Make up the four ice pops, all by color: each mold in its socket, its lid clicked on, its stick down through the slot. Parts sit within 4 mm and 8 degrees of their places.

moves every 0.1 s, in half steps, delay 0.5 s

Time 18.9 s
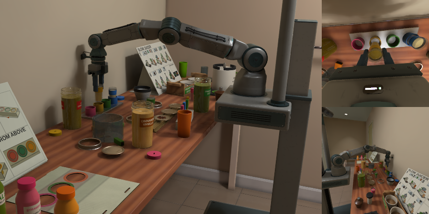C517 R430623705500600500537500593041e512548679

R500542500
R500556500
R500548500
R500532500
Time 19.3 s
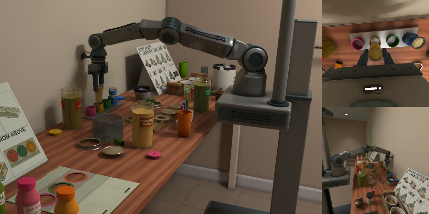C517 R430623705500600500537500593041e512548679

R500512500
hold
hold
R501504502500500500515
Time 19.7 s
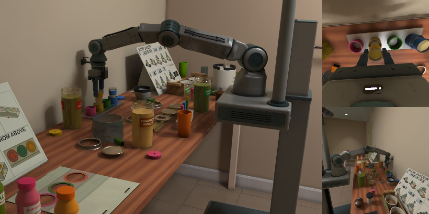C517 R430631705500600500537500593041e511552679

hold
hold
hold
R500480500
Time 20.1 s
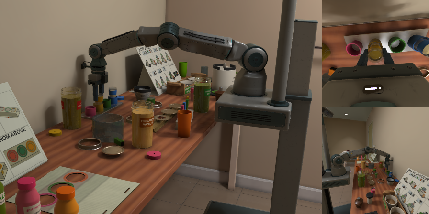C517 R429635705500600500537500593041e511554679

R500448500
R520436502500500500512e514446480
R559450505
R592472509
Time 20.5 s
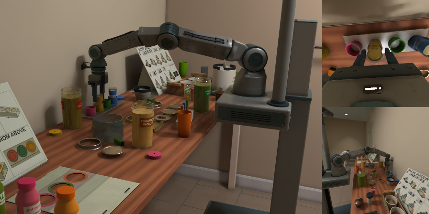C517 R430636705500600500537500593056e511554679

R607486512
R610496512
R611500511
R613500512e548432483
